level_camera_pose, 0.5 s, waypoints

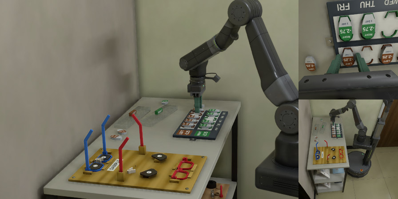R 192 690 2138, 0 100 0, -30 0 -95, 40. Base. Camera 720, -1 29 96, 100 4 0
R548672785500600500470500405040 B500500500

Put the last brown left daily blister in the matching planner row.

R549667791500600500469500405040
